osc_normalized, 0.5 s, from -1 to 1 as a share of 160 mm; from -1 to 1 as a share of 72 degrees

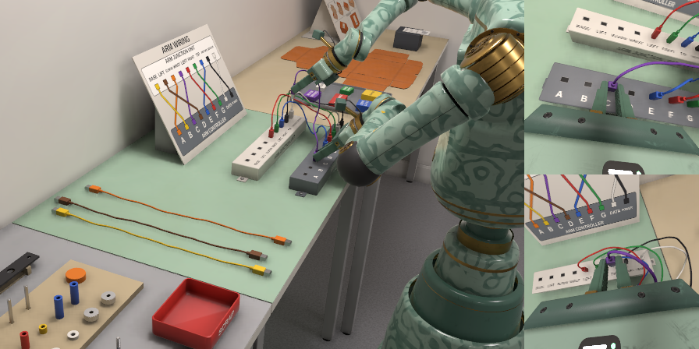R 564 -210 159, 71 0 -70, 0 -100 0, 15. L 432 -30 58, 72 1 -69, 0 -100 -1, 15. Base. Camera 79 1402 729, 30 -84 -45, -93 -37 7

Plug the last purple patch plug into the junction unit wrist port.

[0.000, 0.000, 0.000, 0.000, 0.000, 0.000, 1.00, 0.004, -0.003, 0.007, -0.003, -0.007, 0.002, 1.00, 0.000, 0.000, 0.000]
